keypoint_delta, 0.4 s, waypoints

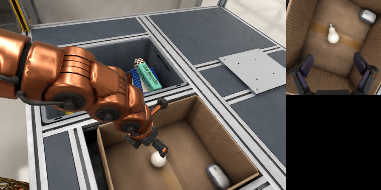R 73 528 261, 32 94 11, 74 -18 -65, 96. Camera 778, 7 75 66, 100 -9 0

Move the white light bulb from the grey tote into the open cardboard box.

R487456495498501498498502498
